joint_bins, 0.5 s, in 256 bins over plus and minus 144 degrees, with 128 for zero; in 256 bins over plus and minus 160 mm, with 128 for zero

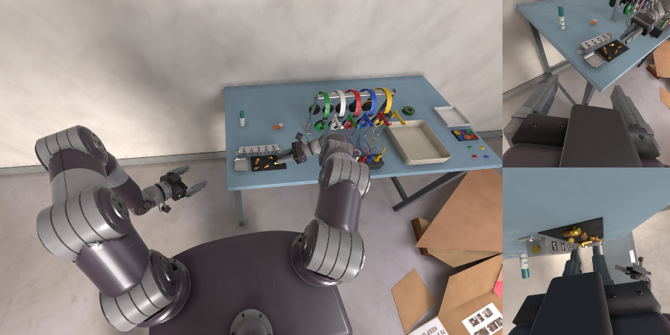R joints 30 79 31 27 -125 -78 -139, 535 -252 48, 16 83 -53, -98 19 0, 23. L joints 22 41 37 107 -70 -65 -7, 444 137 149, 56 -69 -45, -79 -62 -3, 94. Torso joints 779. Camera 12 -13 842, 53 -10 -84, -18 -98 0

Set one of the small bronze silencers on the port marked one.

128 131 126 126 129 128 128 63 128 128 128 128 128 128 128 255 128
